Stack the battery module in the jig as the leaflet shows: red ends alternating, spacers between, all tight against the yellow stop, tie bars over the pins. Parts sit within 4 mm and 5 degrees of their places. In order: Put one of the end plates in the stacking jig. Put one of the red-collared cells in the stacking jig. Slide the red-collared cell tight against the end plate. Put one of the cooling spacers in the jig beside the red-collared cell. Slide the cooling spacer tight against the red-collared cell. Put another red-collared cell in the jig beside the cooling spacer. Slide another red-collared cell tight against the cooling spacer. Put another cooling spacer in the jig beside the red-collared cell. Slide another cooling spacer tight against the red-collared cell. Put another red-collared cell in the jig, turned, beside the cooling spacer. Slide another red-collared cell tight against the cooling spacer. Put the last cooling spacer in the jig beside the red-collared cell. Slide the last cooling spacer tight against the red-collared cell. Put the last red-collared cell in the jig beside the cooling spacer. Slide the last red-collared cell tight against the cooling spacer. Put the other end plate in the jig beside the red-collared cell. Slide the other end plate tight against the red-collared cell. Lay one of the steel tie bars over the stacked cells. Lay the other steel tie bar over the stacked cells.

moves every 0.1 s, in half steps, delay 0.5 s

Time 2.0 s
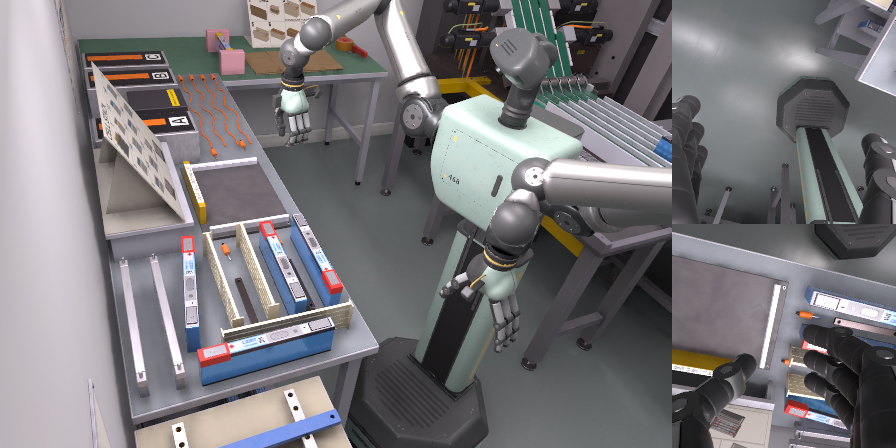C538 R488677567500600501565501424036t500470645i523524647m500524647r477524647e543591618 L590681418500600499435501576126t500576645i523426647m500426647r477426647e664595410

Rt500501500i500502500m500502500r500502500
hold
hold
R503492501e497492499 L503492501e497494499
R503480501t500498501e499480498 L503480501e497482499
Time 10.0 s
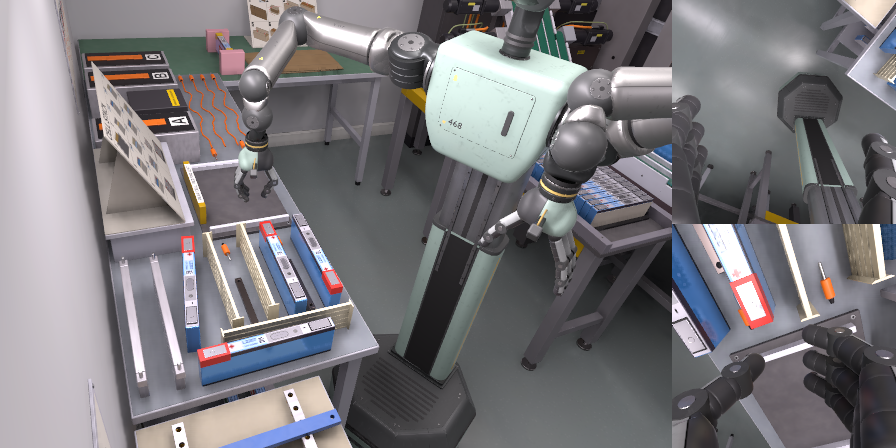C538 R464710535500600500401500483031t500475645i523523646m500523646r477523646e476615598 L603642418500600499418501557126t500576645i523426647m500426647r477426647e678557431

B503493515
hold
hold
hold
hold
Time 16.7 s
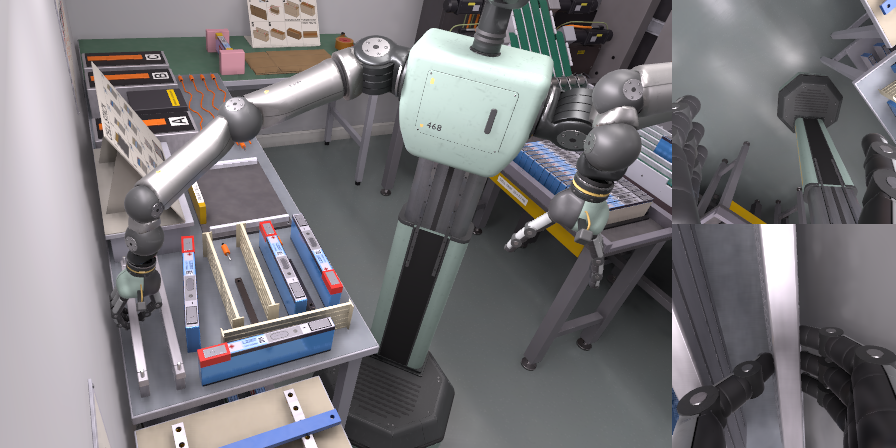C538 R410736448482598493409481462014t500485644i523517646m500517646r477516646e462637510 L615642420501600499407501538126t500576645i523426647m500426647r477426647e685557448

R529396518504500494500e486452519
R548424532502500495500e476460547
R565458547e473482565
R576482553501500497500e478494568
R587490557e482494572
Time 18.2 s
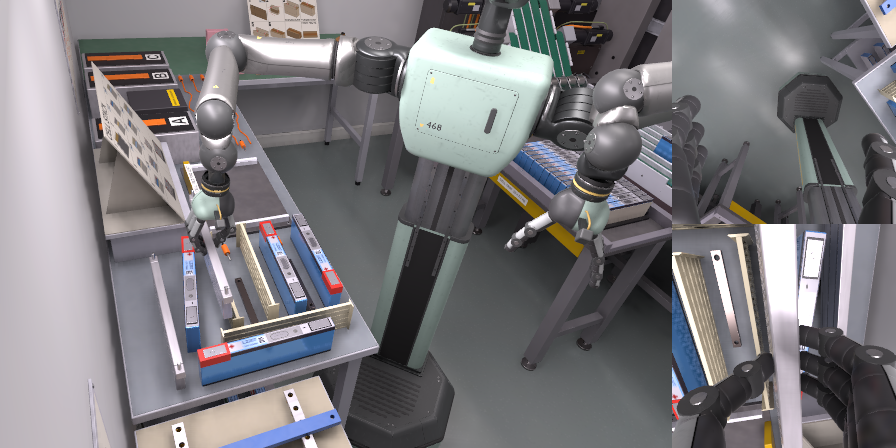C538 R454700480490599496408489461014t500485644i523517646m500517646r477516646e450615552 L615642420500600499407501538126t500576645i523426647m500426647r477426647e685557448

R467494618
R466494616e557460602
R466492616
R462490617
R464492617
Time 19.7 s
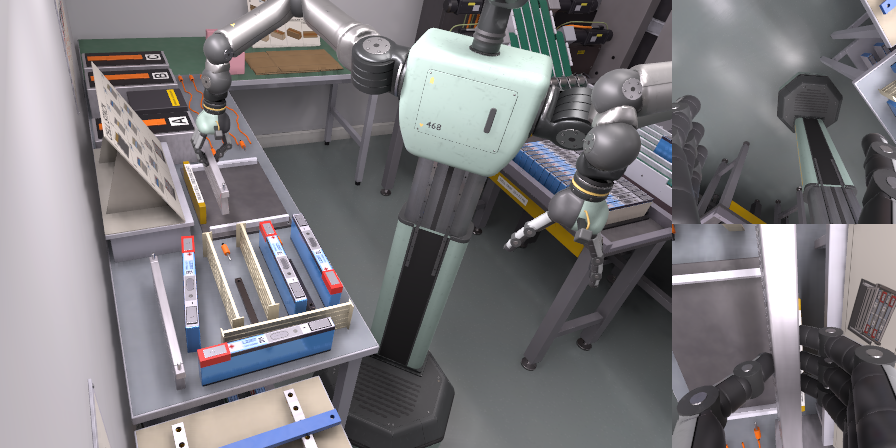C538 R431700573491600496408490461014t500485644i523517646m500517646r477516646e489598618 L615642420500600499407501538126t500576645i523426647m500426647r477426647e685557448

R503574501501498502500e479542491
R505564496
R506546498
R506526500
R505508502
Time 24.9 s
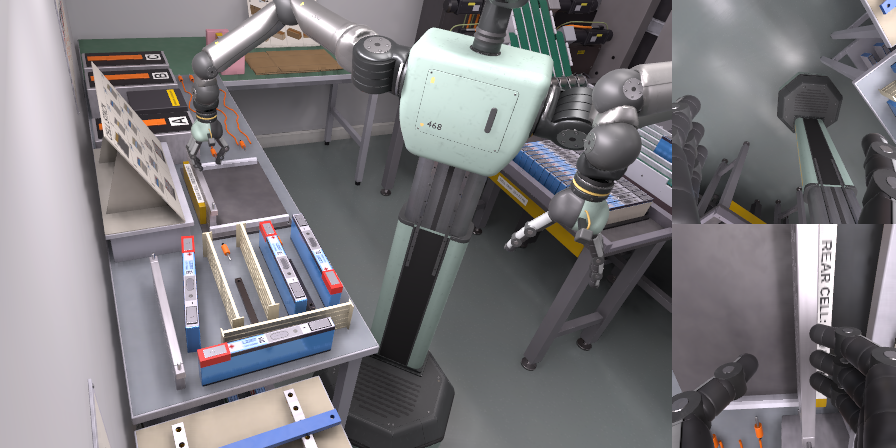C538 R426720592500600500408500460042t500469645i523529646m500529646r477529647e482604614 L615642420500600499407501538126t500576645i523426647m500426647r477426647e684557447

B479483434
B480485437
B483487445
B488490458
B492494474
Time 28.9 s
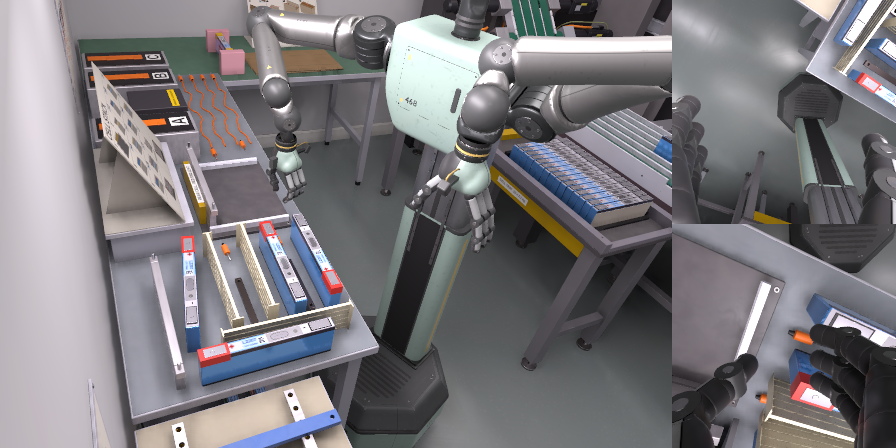C538 R490720556502600499585498448042t500469645i523529646m500529646r477529647e458626614 L571642441500600499426501567126t500576645i523426647m500426647r477426647e645557443

R557516424500440500500e528504380
R537526454499462498500
R515532485
R503522501497498499500
hold
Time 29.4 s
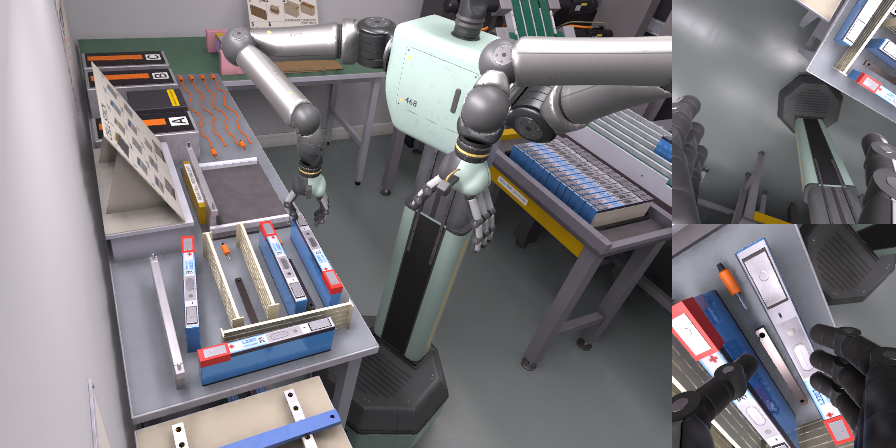C538 R508720528502600501599498515042t500469645i523529646m500529646r477529647e456622567 L571642441500600499426501567126t500576645i523426647m500426647r477426647e645557443

R499500503
hold
hold
hold
hold
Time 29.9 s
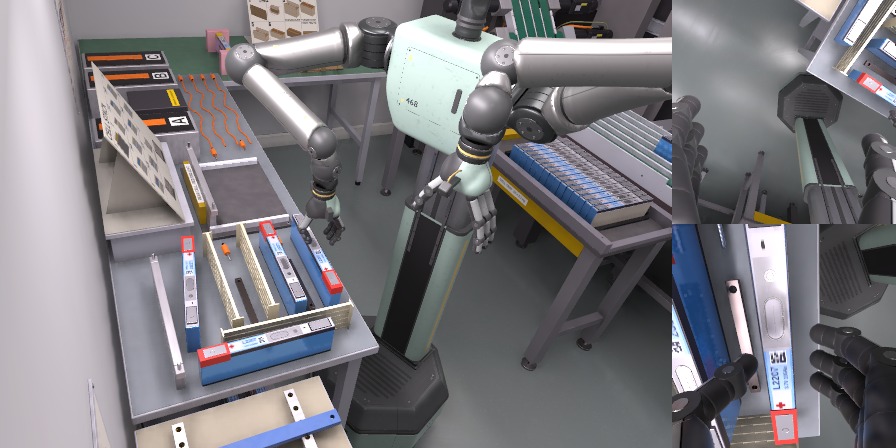C538 R515727519503600501592497538042t500469645i523529646m500529646r477529647e459625557 L571642441500600499426501567126t500576645i523426647m500426647r477426647e645557443

R498498505
hold
hold
hold
R498516501
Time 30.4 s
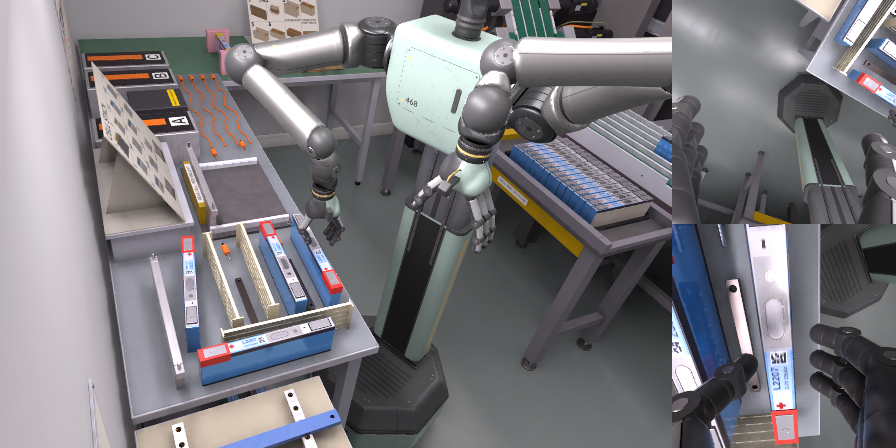C538 R515727519503600501593497538042t500469645i523529646m500529646r477529647e459626558 L571642441500600499426501567126t500576645i523426647m500426647r477426647e645557443

R494532500501500502500
R494540502
R499540503
R501538502
R503532501
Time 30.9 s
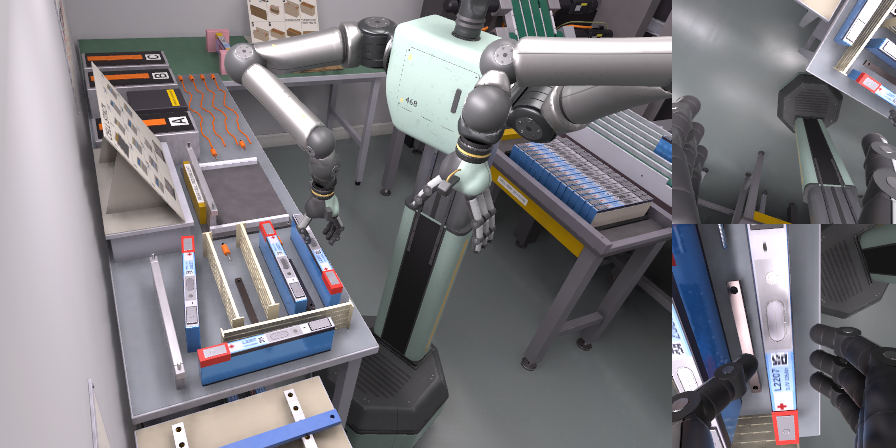C538 R514727519503600500593497538042t500469645i523529646m500529646r477529647e459626558 L571642441500600499426501567126t500576645i523426647m500426647r477426647e645557443

R501518502
hold
R501500502
hold
hold
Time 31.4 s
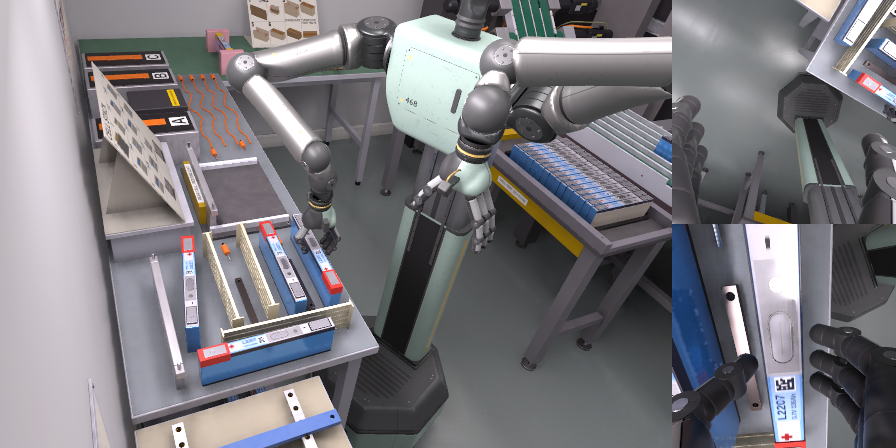C538 R513738519502600501593498538042t500469645i523529646m500529646r477529647e461633558 L571642441500600499426501567126t500576645i523426647m500426647r477426647e645557443

hold
Rt500503500i500497500m500497500r500497500
Rt500505500i500496500m500496500r500495500
Ri500496500m500496500r500495500
R501498502t500505500i500496500m500496500r500495500
Rt500505500i500496500m500496500r500495500
Rt500505500i500496500m500496500r500495500
Rt500499500i500496500m500496500r500498500
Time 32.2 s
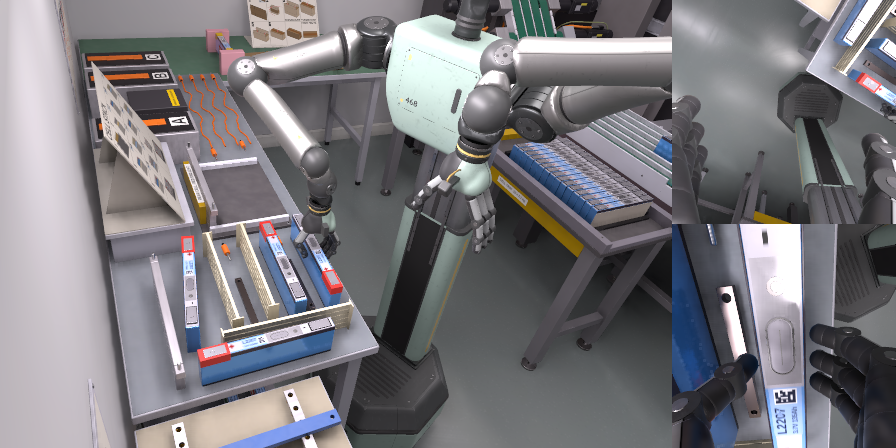C538 R513739519502600501593498538040t500470645i523528646m500528646r477528647e461634558 L571642441500600499426501567126t500576645i523426647m500426647r477426647e645557443

Rt500499500i500496500m500496500r500500499
Rt500508498i500498500m500498500r500496499
Rt500522492i500492497m500492497r500489497
Rt500533484i500485494m500485494r500482494
Rt500534482i500483493m500483493r500481493
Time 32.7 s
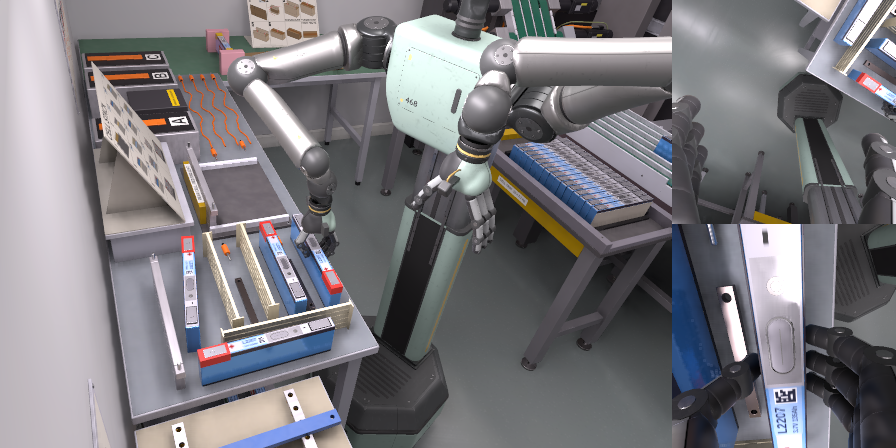C538 R513739519502600501593498538030t500474645i523522647m500522647r477522647e461633558 L571642441500600499426501567126t500576645i523426647m500426647r477426647e645557443

R501496502i500482494m500482494r500480493
R501490502t500533483
R502484504
R503480503
R503476501
R502472499
R503472501
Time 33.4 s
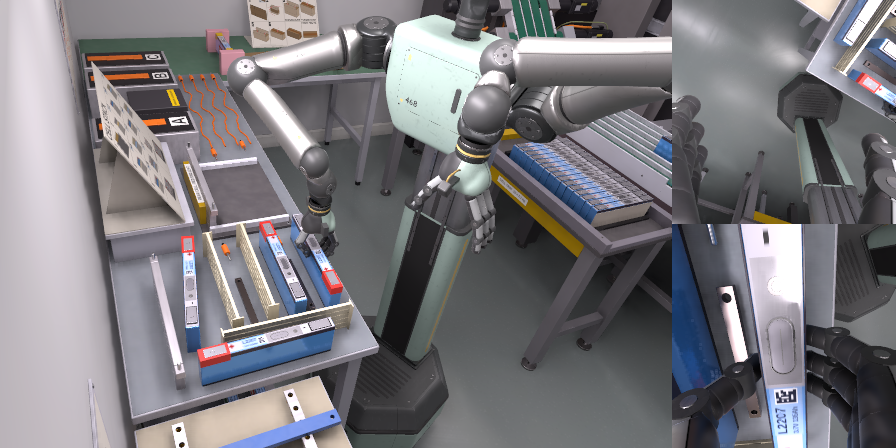C538 R513739519502600501593497538026t500478644i523521646m500521646r477521646e461633558 L571642441500600499426501567126t500576645i523426647m500426647r477426647e645557443

R503460501
R502464499
R502476499
hold
hold
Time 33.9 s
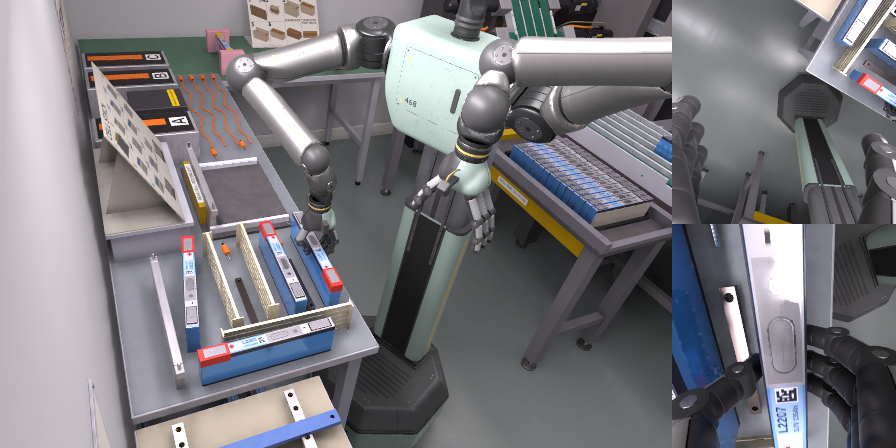C538 R513737520502600501593498538026t500478644i523521647m500521647r477521647e460632558 L571642441500600499426501567126t500576645i523426647m500426647r477426647e646557444

hold
hold
hold
hold
hold
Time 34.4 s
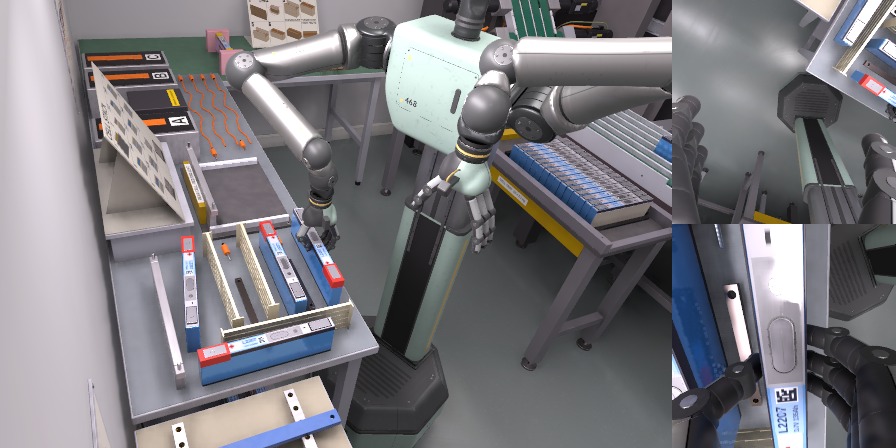C538 R513734519502600501593497538026t500478644i523521647m500521647r477521647e460630558 L571642441500600499426501567126t500576645i523426647m500426647r477426647e646557443

R503478501
R503468501
R503454501
R502442504e495460498
R502428504e493448499
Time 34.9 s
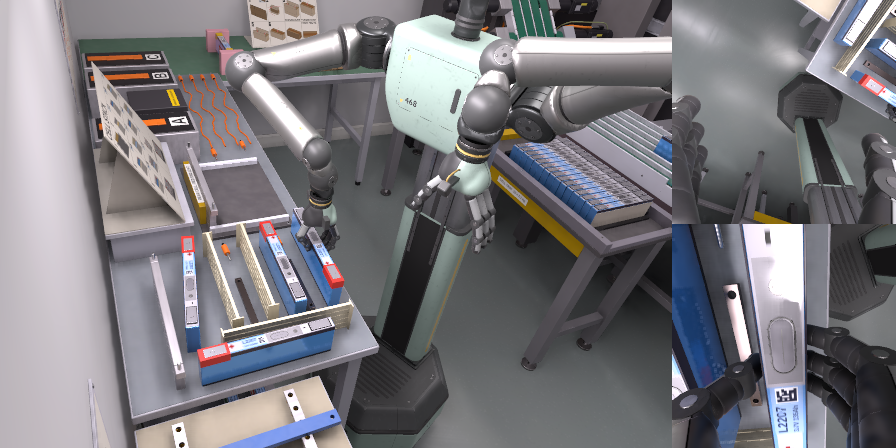C538 R513734519502600501593498538026t500478644i523521647m500521647r477521647e460630558 L571642441500600499426501567126t500576645i523426647m500426647r477426647e646557443

R501420502e494432496
R501416502e496420495
R499420503e496440500
R497432508e496446512
R490448513e495444519
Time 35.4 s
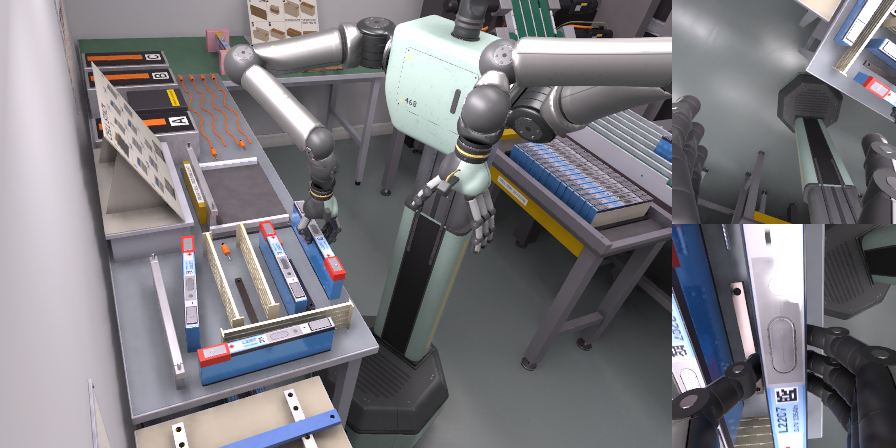C538 R513724520502600501593498538026t500478644i523521647m500521647r477521647e459623558 L571642441500600499426501567126t500576645i523426647m500426647r477426647e646557444

R480460519e494444528
R473464524e492460542
R463472531e489474557
R455480538
R445484545
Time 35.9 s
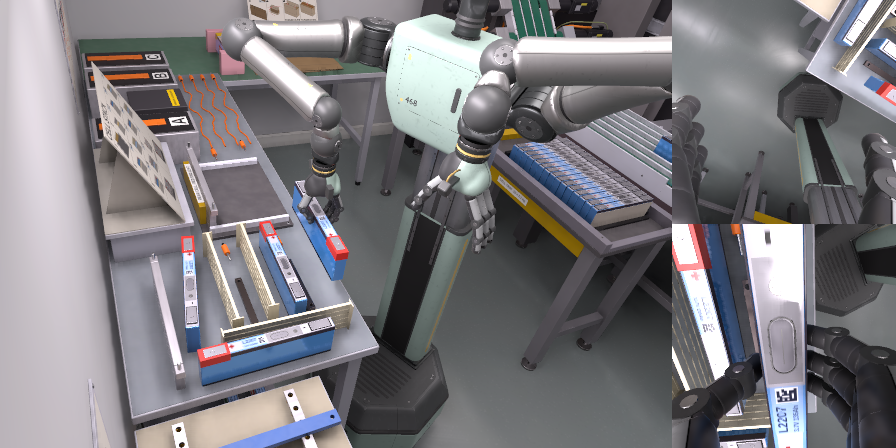C538 R512708521502600501593498538026t500478644i523522647m500521647r477521647e457608560 L571643441500600499426501567126t500576645i523426647m500426647r477426647e645557443

R437486552501498502500
R429488560
R419486566
R414486570
R411486574e524508626
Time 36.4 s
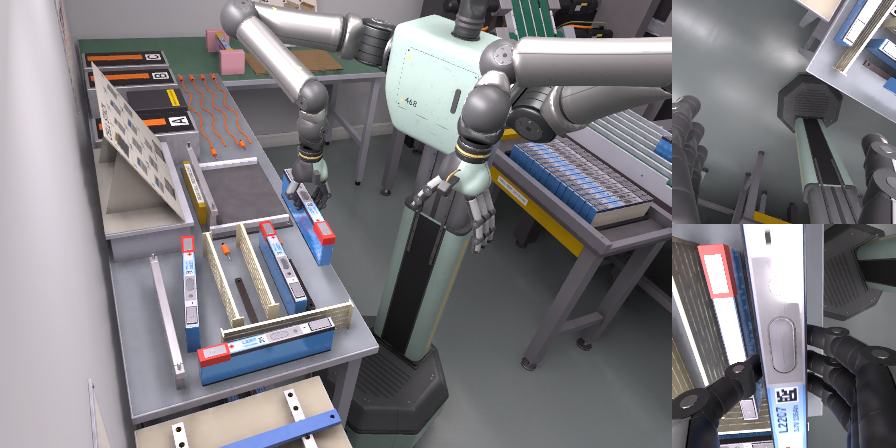C538 R501704529503600501593497538026t500478644i523522647m500521647r477521647e454603577 L571642441500600499426501567126t500576645i523426647m500426647r477426647e646557443

R410486574
R411484572
R414484575
R414484575501502502500
R418484579
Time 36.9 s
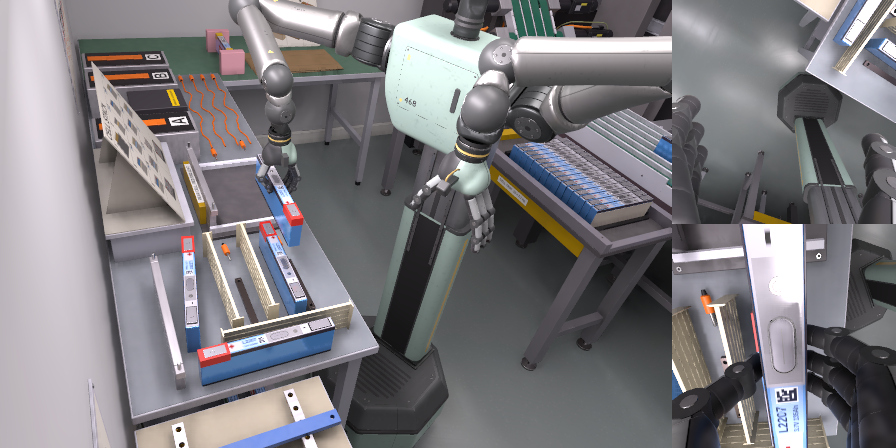C538 R478705548503600501592497539026t500478644i523522647m500521647r477521647e457606611 L570642441500600499426501567126t500576645i523426647m500426647r477426647e646557443

R423484582
R435484579501498502500
R446484572
R456484561501498502500
R462484555
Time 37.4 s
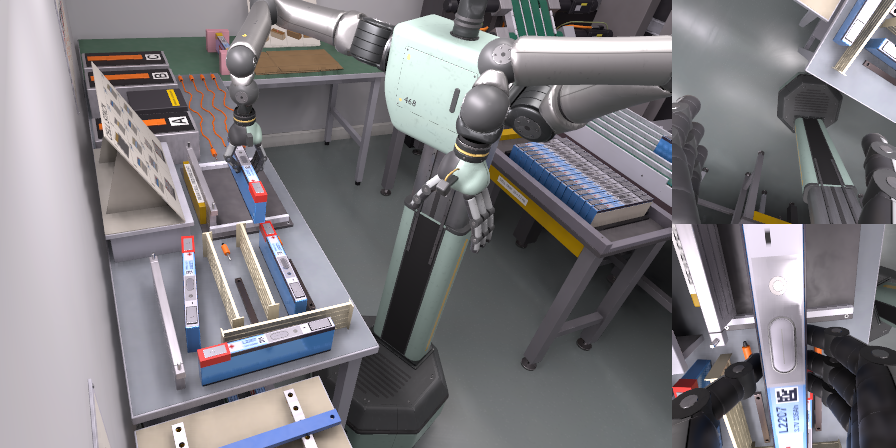C538 R454705569503600501593497538026t500478644i523522647m500521647r477521647e468613636 L570642441500600499426501567126t500576645i523426647m500426647r477426647e646557443

R471488545501498502500
R478496535501498502500
R483504527
R489510520
R495520513
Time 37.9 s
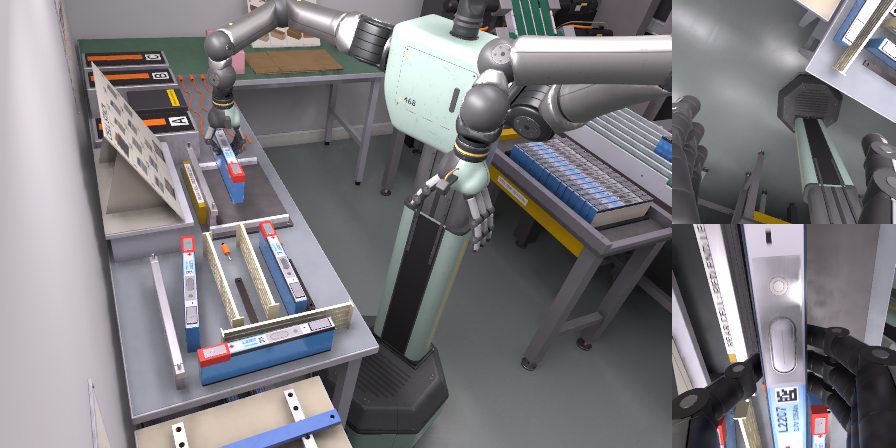C538 R439705589503600501592497539026t500478644i523522647m500521647r477521647e476616646 L570642441500600499426501567126t500576645i523426647m500426647r477426647e646557443

R500532506
R503540501
R506546500
R506538498
R504526498
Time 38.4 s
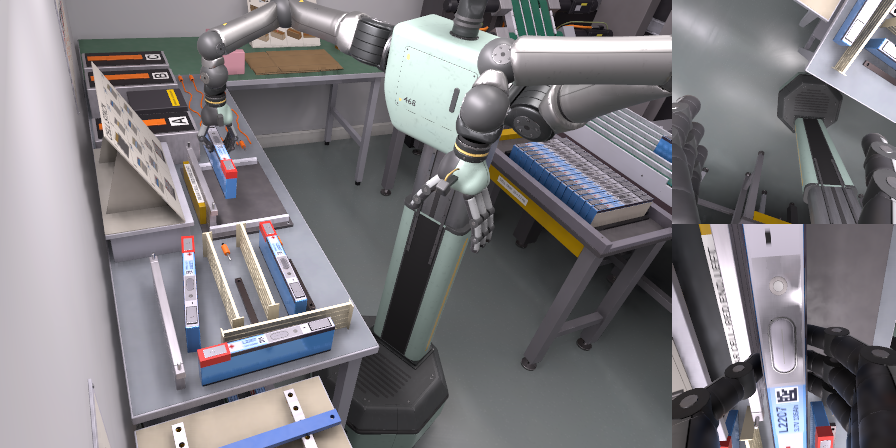C538 R434711596503600501592497540026t500478644i523522647m500521647r477521647e477617647 L570642441500600499426501567126t500576645i523426647m500426647r477426647e646557443

R504514500
R507504501
R506494500
hold
hold
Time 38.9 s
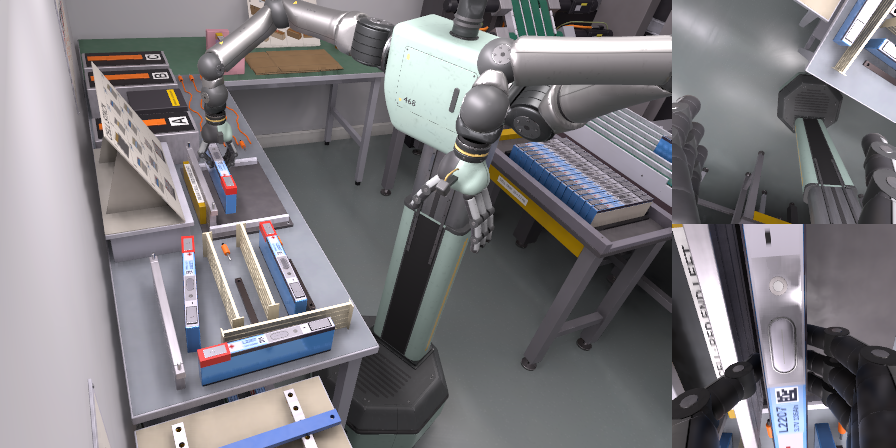C538 R433726596503600502592497540026t500478644i523522647m500521647r477521647e473616643 L570642441500600499426501567126t500576645i523426647m500426647r477426647e646557443

hold
R497490497499498498500
R494500496500498496500
R496508495
R504510498
R507510501
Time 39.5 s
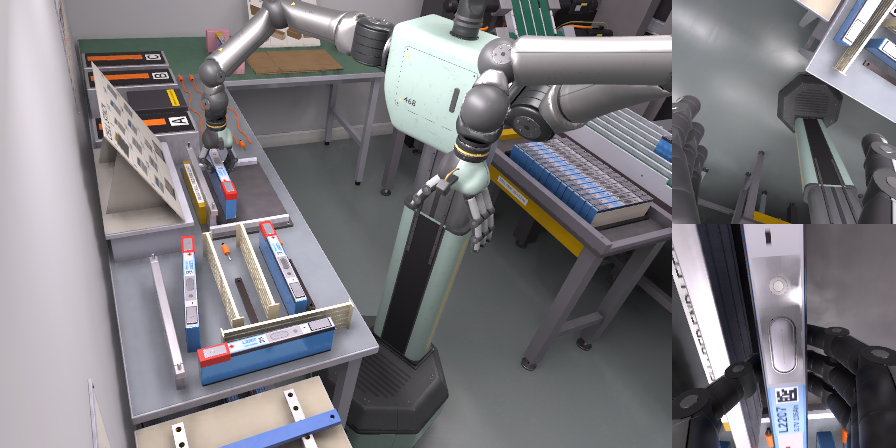C538 R434728596502600501592497540026t500478644i523522647m500521647r477521647e473616642 L570642441500600499426501567126t500576645i523426647m500426647r477426647e646557443

R505506502
R504496500
R504488498
hold
hold
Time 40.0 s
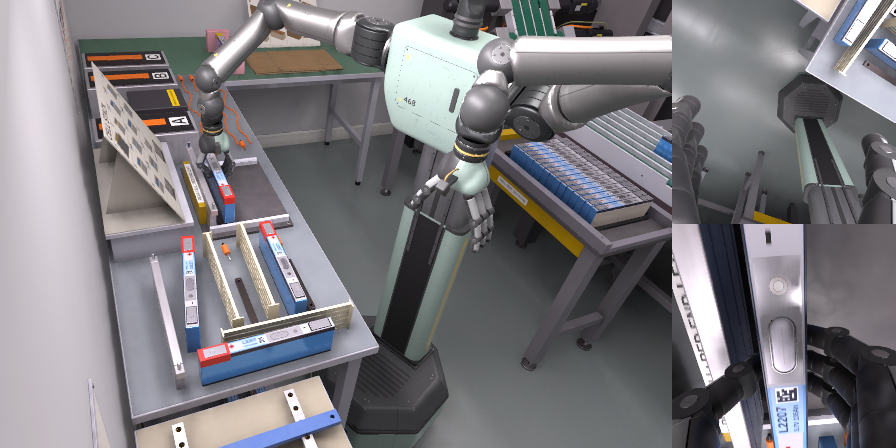C538 R432734596505600502591495540026t500478644i523522647m500521647r477521647e469617637 L570642441500600499426501567126t500576645i523426647m500426647r477426647e646557443

R504496498t500518493i500491497m500491497r500490497
Rt500501500i500499500m500499500r500499500
Rt500499500i500501500m500501500r500501500
R504496500500500500500
Rt500500499i500501500m500501500r500501500
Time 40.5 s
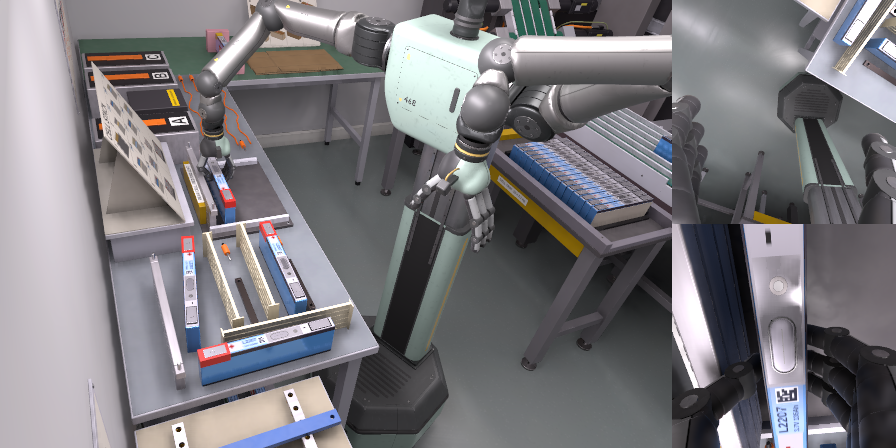C538 R432736596504600502591495540026t500478644i523522647m500521647r477521647e469617637 L570642441500600499426501567126t500576645i523426647m500426647r477426647e646557443

R503496501498498501500t500500499i500501500m500501500r500501500
R503480501499498503500t500496500i500505500m500505500r500505500
R505464502500502504500t500493500i500505500m500506500r500506500
R513456510500512504500t500493500r500505499
R522458521497526503500t500497500
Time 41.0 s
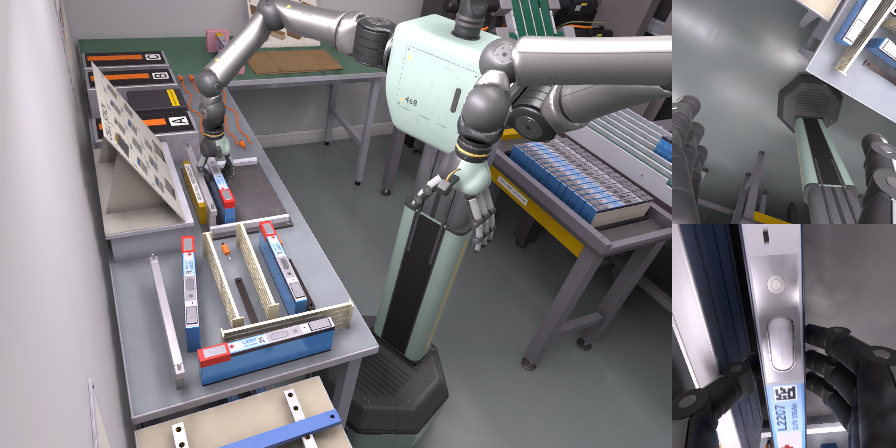C538 R432736596503600501592496540029t500476645i523523647m500523647r477523647e469617637 L571642441500600499426501567126t500576645i523426647m500426647r477426647e645557443

R532474530496542500500
R539492538496556500500m500500499
R544500543496562500500
R543500541494564500500
R539502536494562500500
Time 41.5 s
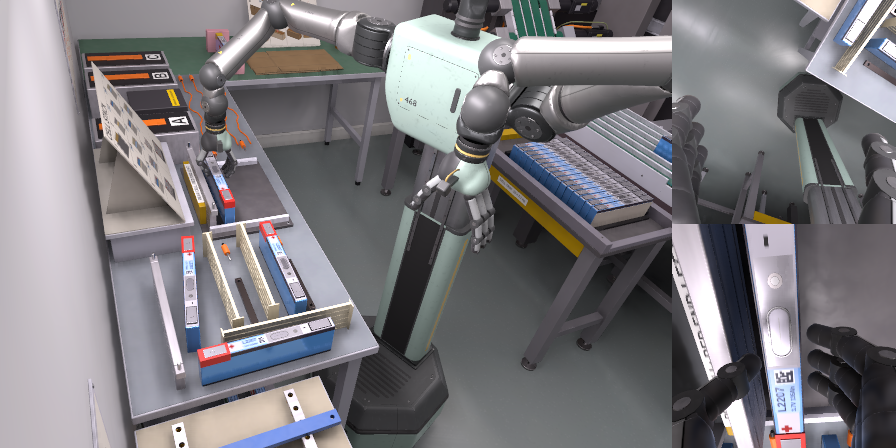C538 R433729597500600500594500535041t500470645i523528647m500528647r477528647e475616645 L570642441500600499426501567126t500576645i523426647m500426647r477426647e645557443

R535508531494562500500e546510533
R520520518494562502500
R507530506494562502500
R498536501494562502500
R495540498495562504500e482498488
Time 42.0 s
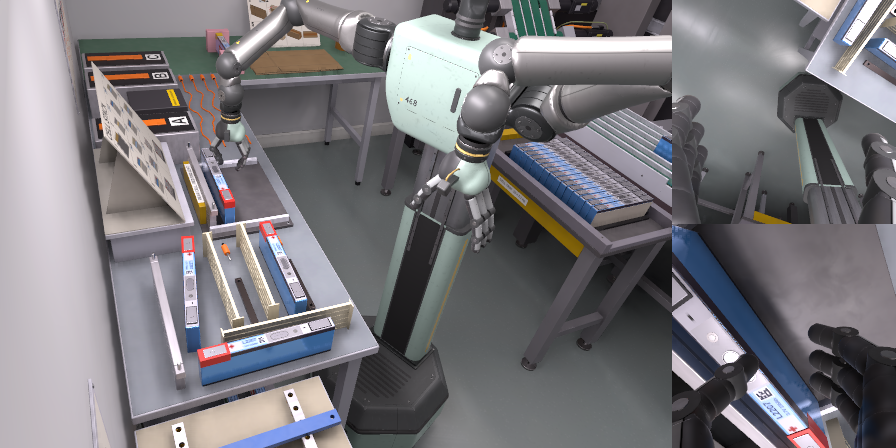C538 R443727607498600495598501482041t500470645i523528647m500529646r477529646e489617657 L570642441500600499426501567126t500576645i523426647m500426647r477426647e645557443

R497540497495562504500e470486480
R498544496497558503500e457482470
R493552494497542503500e445490456
R488558492499522503500e438502445
R480540489499508503500e453506455
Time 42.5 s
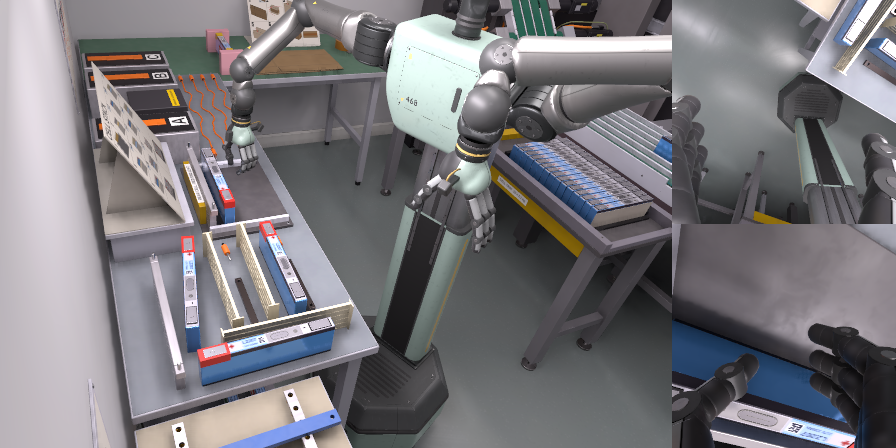C538 R446735610492599492572500430041t500470645i523528647m500529646r477529646e491618658 L571642441500600499426501567126t500576645i523426647m500426647r477426647e645557443

R475516487
R476500488
R478496490500500500500
R472494484
R469496483r500499500
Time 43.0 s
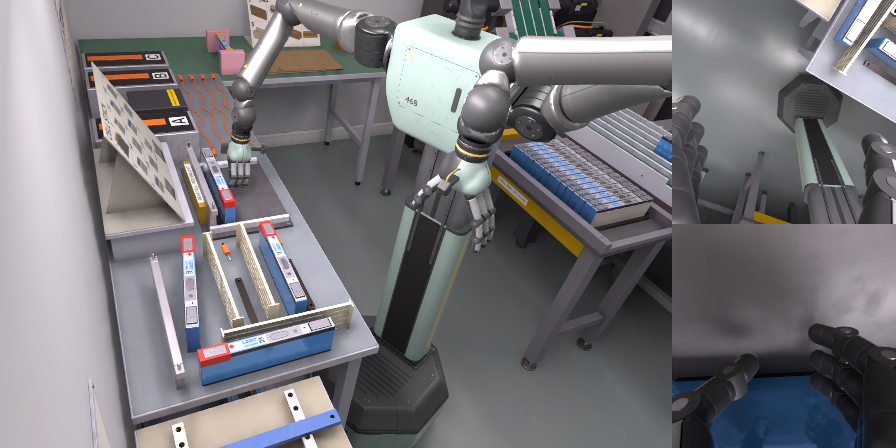C538 R442749608487599495541500409041t500470645i523528647m500529646r477529646e477617647 L571642441500600499426501567126t500576645i523426647m500426647r477426647e645557443

R470496484
R472496485
hold
R491494493r500499501
hold
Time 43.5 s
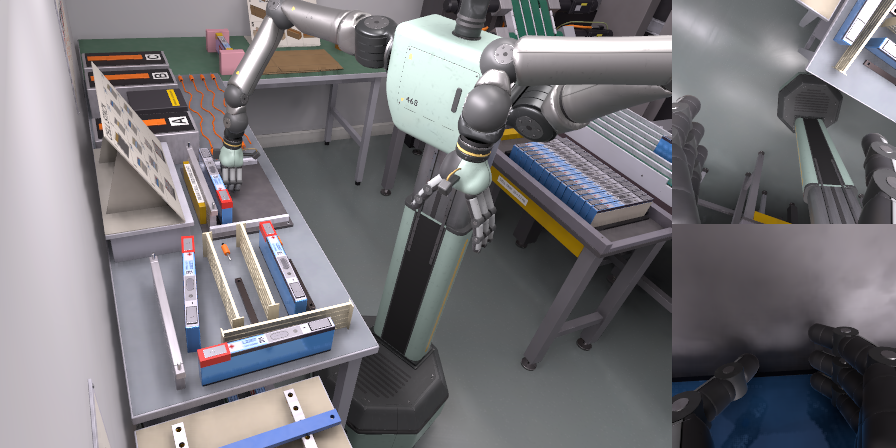C538 R436750605487599494540500409041t500470645i523528647m500529646r477529646e473618643 L571642441500600499426501567126t500576645i523426647m500426647r477426647e645557443

hold
R504488500t500501500i500497499m500499500r500498500
R516474506t500505501i500494500m500496501r500495500
R521446509503502497500t500508501m500492501r500494500
R519418509505500491500t500510500i500495500m500490500r500494500
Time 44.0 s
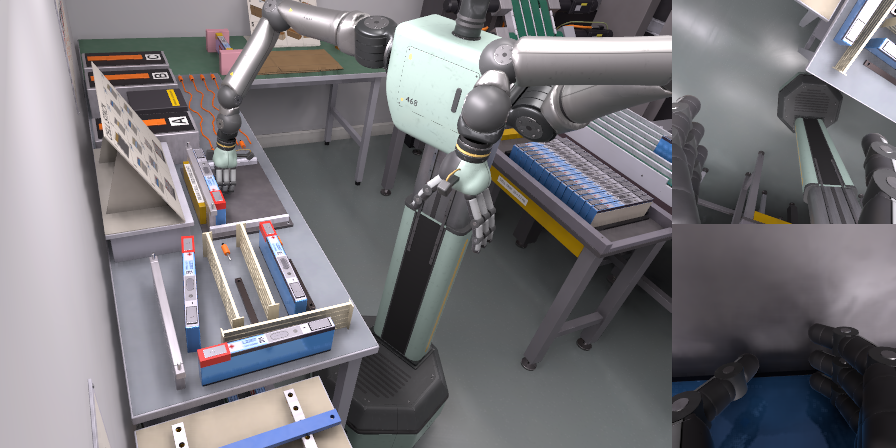C538 R433750604488599495541500409041t500470645i523528647m500529646r477528647e472618641 L571642441500600499426501567126t500576645i523426647m500426647r477426647e645557443

R512398504505500487500t500506500i500494500m500494500r500494500
R507396497506498484500i500498500m500498500r500498500
R515412468505486487500t500508498i500495499m500496499r500495499
R527438435505470491500t500502500i500498500m500498500r500498500
R537466411504458494500t500506498i500496499m500496499r500496499
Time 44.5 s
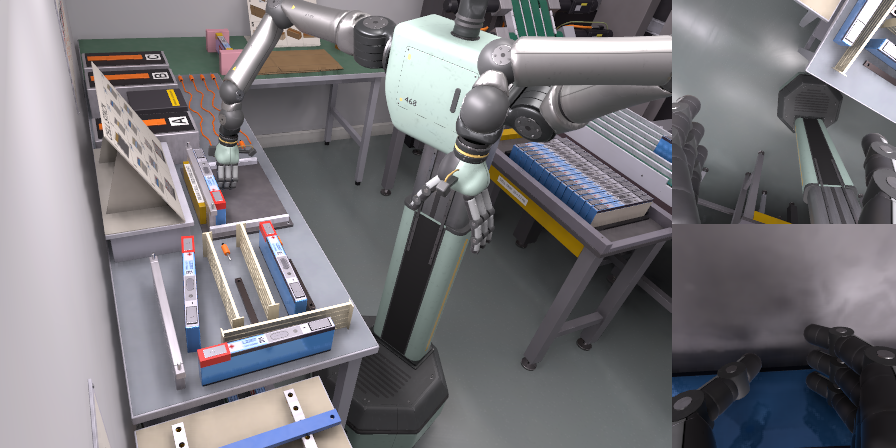C538 R435742605489599496540500408032t500474645i523523647m500524647r477524647e478615648 L570642441500600499426501567126t500576645i523426647m500426647r477426647e645557443

R544486397501452497500t500499500i500499500m500499500r500499500
R547494394499452498500
R546496392499452498500t500498501
R539496391500450500500
R536498388500452500500
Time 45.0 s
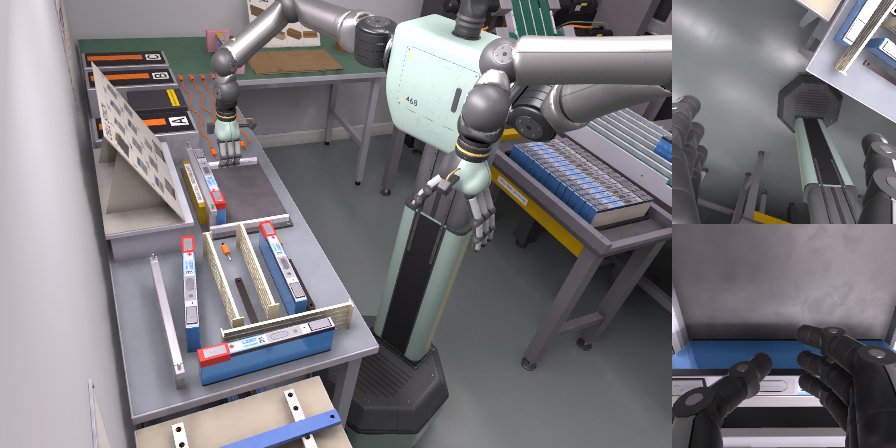C538 R440721596499600499554500416018t500482644i523518646m500518646r477518647e477614647 L571642441500600499426501567126t500576645i523426647m500426647r477426647e645557443

R529498386499454498500
R522498387499456498500
R517498385499456498500
R515498385500458500500e468504381
R512498387500460500500
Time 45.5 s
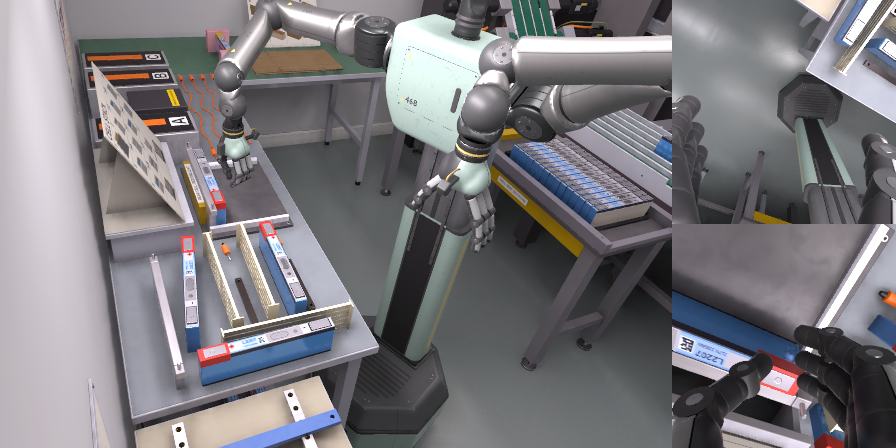C538 R450720567501600499586499448018t500481645i523517646m500517646r477517646e464617628 L571642441500600499426501567126t500576645i523426647m500426647r477426647e645557443

R508496384499460498500
R504496386499460498500
R503498386498460501500
R501498387498460501500
R499500388500462500500
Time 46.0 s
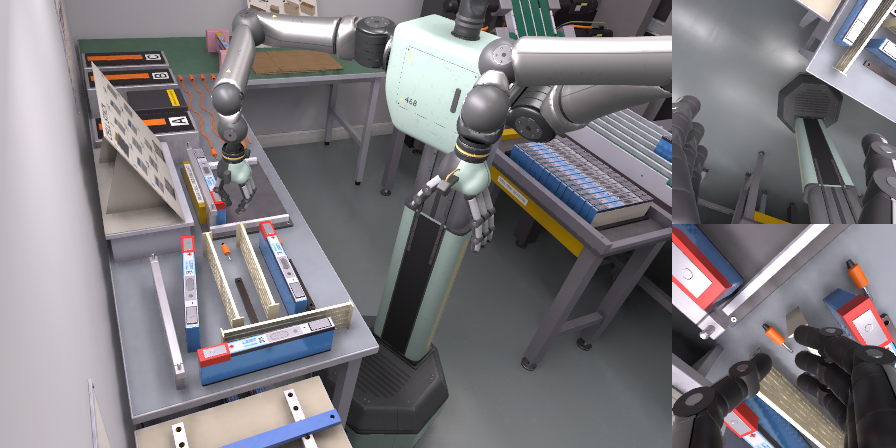C538 R454720535502600500599498487018t500481645i523517646m500517646r477517646e454620598 L570642441500600499426501567126t500576645i523426647m500426647r477426647e645557443

R498510401500468500500
R499524418500472500500
R501532454498484501500
R502532488
R500520504498500501500
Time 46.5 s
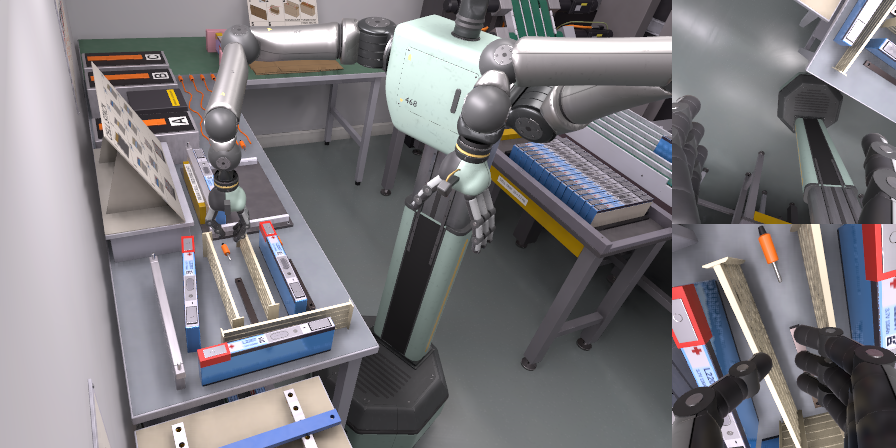C538 R454720503504600501597496524018t500481645i523517646m500517646r477517646e456621567 L571642441500600499426501567126t500576645i523426647m500426647r477426647e645557443

hold
hold
hold
hold
hold
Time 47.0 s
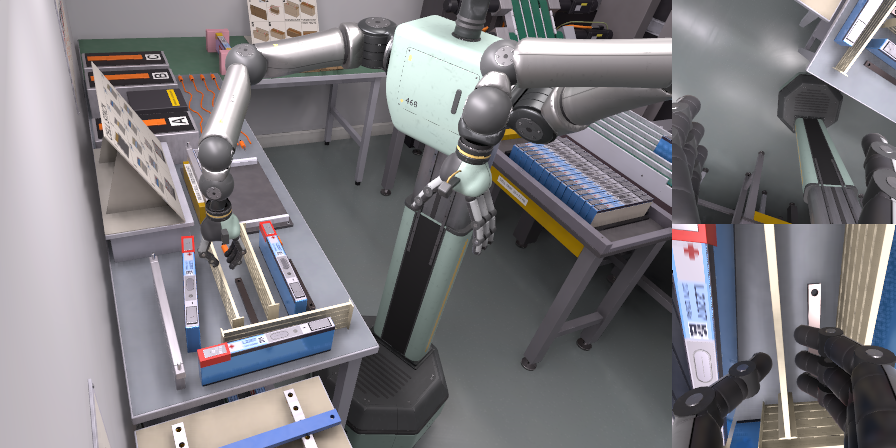C538 R454727489504600502592496540018t500481645i523517646m500517646r477517646e461625553 L571642440500600499426501567126t500576645i523426647m500426647r477426647e646557443

hold
hold
hold
R497510503
R493524505e506508489
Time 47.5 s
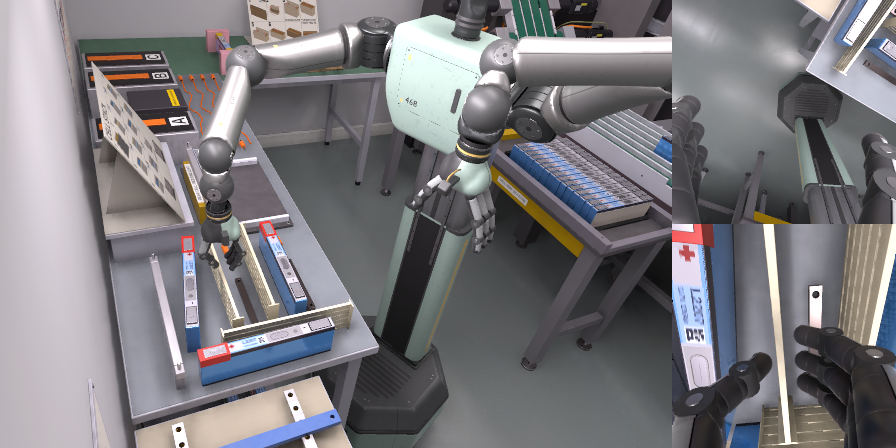C538 R454727489504600502592496540018t500481645i523517646m500517646r477517646e461625554 L571642441500600499426501567126t500576645i523426647m500426647r477426647e645557443

R496534506
R498534505
R500532504
R502526504
R503514501
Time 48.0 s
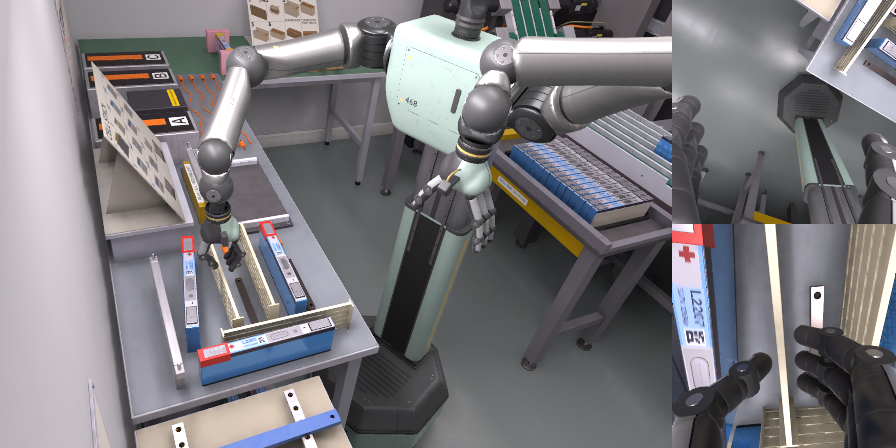C538 R453730489504600502592496540018t500481645i523517646m500517646r477517646e461626553 L571642441500600499426501567126t500576645i523426647m500426647r477426647e646557443

hold
hold
hold
Rt500504500i500497500m500497500r500497500
Rt500505500i500496500m500496500r500495500
